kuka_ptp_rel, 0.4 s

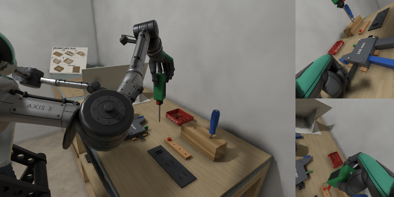R joints 71 30 -48 91 55 -83 14, 583 -95 296, 6 -5 -100, 87 49 3, 36, tips 16 21 124, 22 71 126, 4 73 125, -14 64 121, -27 66 109. L joints 32 50 -50 102 51 -33 4, 516 133 41, 21 -16 -96, -76 59 -27, 0, tips 21 -44 80, 17 -51 125, 7 -43 74, -10 -40 66, -23 -38 59. Torso joints 340. Base. Camera 190 -629 508, 49 77 -40, 84 -53 0

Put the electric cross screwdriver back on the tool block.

R: PTP_REL {A1 4.23, A2 -2.75, A3 -2.60, A4 -8.19, A5 -7.53, A6 -2.09, A7 10.80}
R: GRIP(20.8)
L: PTP_REL {A1 0.01, A2 0.09, A3 0.05, A4 0.12, A5 0.03, A6 -0.04, A7 0.04}
